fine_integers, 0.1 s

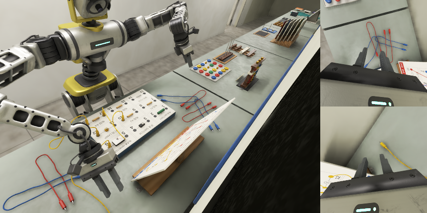R 569 -306 905, 73 -2 -68, -44 -78 -45, 36. L 378 329 1059, 24 41 -88, 86 -50 0, 37. Base. Camera 779 -411 1470, -44 60 -67, 74 66 11
56861,-30598,90521,-25156,9010,-11050,3574,37828,32935,105885,-24528,-14098,-6220,3672,0,0,0

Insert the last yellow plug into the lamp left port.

57969,-32337,89526,-26391,5347,-12665,3803,37851,32920,106014,-24527,-14097,-6230,3672,5,8,4
